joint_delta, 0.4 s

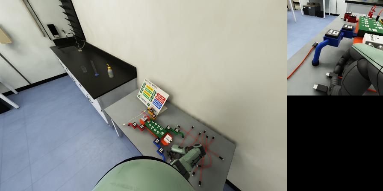R joints 58 24 43 29 -101 -95, 335 -243 -2, -37 34 -87, 71 70 -3, 0, tips 22 41 128, 25 68 130, 8 53 85, -13 48 76. Torso joints 802. Base. Head 0 44. Camera 112 0 987, 72 0 -69, 0 -100 0

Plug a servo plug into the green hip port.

R499495521502487509499t501510496i501491495m500500493r500501495 B500500500
